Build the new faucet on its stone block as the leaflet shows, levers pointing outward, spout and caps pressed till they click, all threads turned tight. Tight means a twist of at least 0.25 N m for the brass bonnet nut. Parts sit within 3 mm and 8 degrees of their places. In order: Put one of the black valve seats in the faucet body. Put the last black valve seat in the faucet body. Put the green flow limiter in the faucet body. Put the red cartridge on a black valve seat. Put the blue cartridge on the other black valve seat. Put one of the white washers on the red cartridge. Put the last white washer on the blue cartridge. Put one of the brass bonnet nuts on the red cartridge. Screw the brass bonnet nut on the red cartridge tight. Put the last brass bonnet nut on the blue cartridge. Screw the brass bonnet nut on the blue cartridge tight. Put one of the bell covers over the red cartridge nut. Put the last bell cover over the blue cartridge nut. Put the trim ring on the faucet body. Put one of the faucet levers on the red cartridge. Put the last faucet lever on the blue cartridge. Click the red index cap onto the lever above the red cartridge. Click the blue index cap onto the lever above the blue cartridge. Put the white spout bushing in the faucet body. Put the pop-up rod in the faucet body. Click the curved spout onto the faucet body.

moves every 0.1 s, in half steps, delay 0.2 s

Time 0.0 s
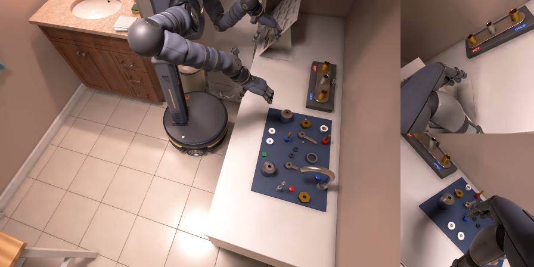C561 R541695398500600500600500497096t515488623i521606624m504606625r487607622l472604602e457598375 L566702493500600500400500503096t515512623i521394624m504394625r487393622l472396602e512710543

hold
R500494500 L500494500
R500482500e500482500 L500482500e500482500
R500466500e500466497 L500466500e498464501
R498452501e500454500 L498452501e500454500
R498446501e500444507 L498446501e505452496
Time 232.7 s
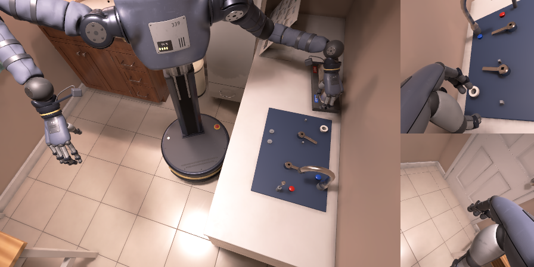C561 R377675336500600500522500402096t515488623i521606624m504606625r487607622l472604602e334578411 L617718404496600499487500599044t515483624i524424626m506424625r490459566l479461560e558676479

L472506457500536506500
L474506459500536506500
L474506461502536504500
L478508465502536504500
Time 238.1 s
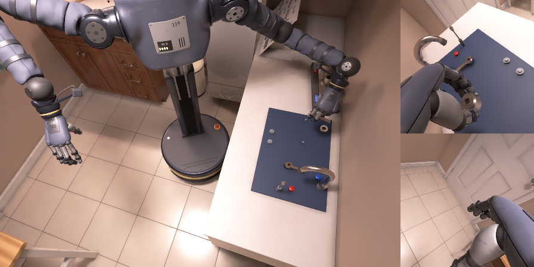C561 R377675336500600500522500402096t515488623i521606624m504606625r487607622l472604602e334578411 L606716389490599506542499591024t515474624i524435626m505434625r490458556l479459551e573671466

L533490568502462496500
L533492568500462498500
L533492568502462498500
L533490566502462496500
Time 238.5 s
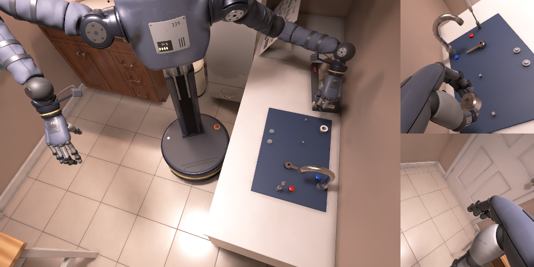C561 R377675336500600500522500402096t515488623i521606624m504606625r487607622l472604602e334578411 L612714402490599504515497599024t515474624i524435625m505434625r490458556l479459551e567671476

L533490566502464496500
L531492568502464496500
L533492568502462496500
L533490568502462498500
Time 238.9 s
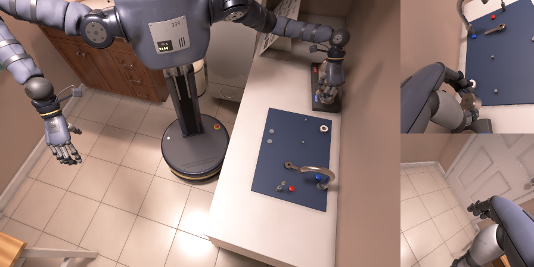C561 R377675336500600500522500402096t515488623i521606624m504606625r487607622l472604602e334578411 L620712416491600502486497599024t515474624i524435625m505434625r490458556l479459551e559672484

L533490566502462498500e473504515
L533490566502462496500
L531492566502462496500
L531490568502464496500
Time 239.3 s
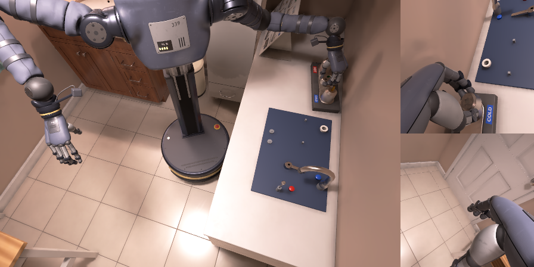C561 R377675336500600500522500402096t515488623i521606624m504606625r487607622l472604602e334578411 L627710431493600501459496591024t515474624i524435625m505434625r490458556l479459551e554672489

L533490568502464496500
L533490568502462496500
L533492568502462496500
L533490566502462498500
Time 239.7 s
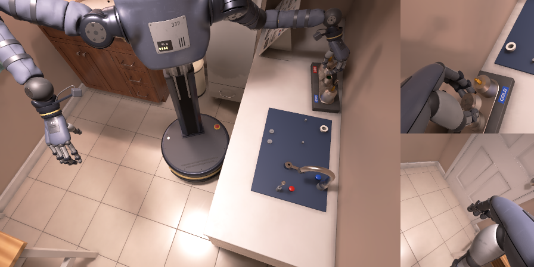C561 R377675336500600500522500402096t515488623i521606624m504606625r487607622l472604602e334578411 L634708445495600500435497576024t515474624i524435625m505434625r490458556l479459551e550672491

L533490566502462498500
L533490566502462496500
L533490566502462496500
L529492558502462496500
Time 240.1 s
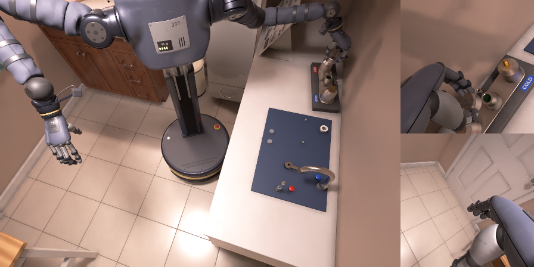C561 R377675336500600500522500402096t515488623i521606624m504606625r487607622l472604602e334578411 L641706460497600500416497554024t515474624i524435625m505434625r490458556l479459551e548671493

L522496543502464496500
L516508535502470496500
L516524537502482498500
L514536531
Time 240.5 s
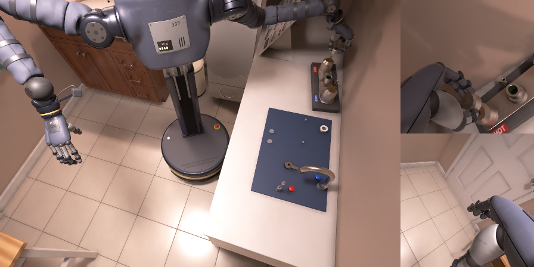C561 R377675336500600500522500402096t515488623i521606624m504606625r487607622l472604602e334578411 L648705472499600500404499529024t515474624i524435625m505434625r490458556l479459551e548671493

L509540516
L504532504500500500500
L500516500
L498502500
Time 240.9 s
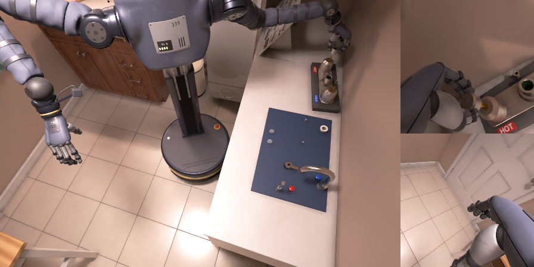C561 R377675336500600500522500402096t515488623i521606624m504606625r487607622l472604602e334578411 L651712478500600501402499521024t515474624i524435625m505434625r490458556l478459551e549672491

hold
hold
hold
L502502500504500500500
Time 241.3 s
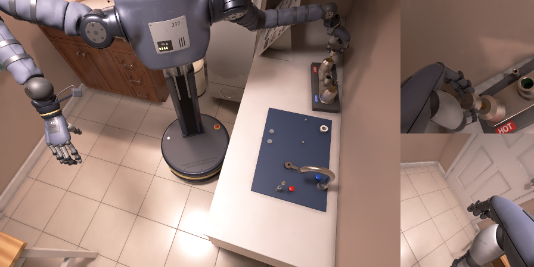C561 R377675336500600500522500402096t515488623i521606624m504606625r487607622l472604602e334578411 L650714478500600501402499521024t515474624i524435625m505434625r490458556l479459551e549673491

L502504498508500502500
L500506498510498504500
L500506498510498504500
L500508498510500502500
